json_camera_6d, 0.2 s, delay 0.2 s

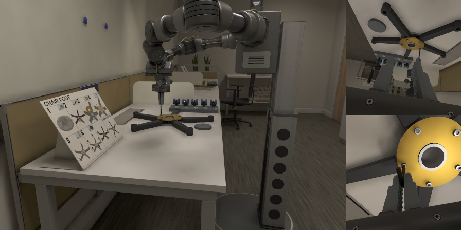R -76 -81 1612, 0 97 24, 85 13 -51, 5. L -41 -149 1136, 17 52 83, -97 -6 23, 30. Base. Camera 429, 0 -97 -24
{"right": {"position": [-0.076, -0.081, 1.612], "rotation": [0.528, -0.200, 0.825, 0.849, 0.129, -0.512], "gripper": 0.005}, "left": {"position": [-0.041, -0.149, 1.136], "rotation": [-0.166, 0.850, -0.500, -0.972, -0.055, 0.230], "gripper": 0.030}, "base": [0.000, 0.000, 0.000]}

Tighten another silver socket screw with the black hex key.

{"right": {"position": [-0.074, -0.079, 1.610], "rotation": [0.998, -0.021, 0.065, 0.068, 0.234, -0.970], "gripper": 0.000}, "left": {"position": [-0.041, -0.149, 1.137], "rotation": [-0.167, 0.849, -0.501, -0.972, -0.055, 0.229], "gripper": 0.030}, "base": [0.000, 0.000, 0.000]}
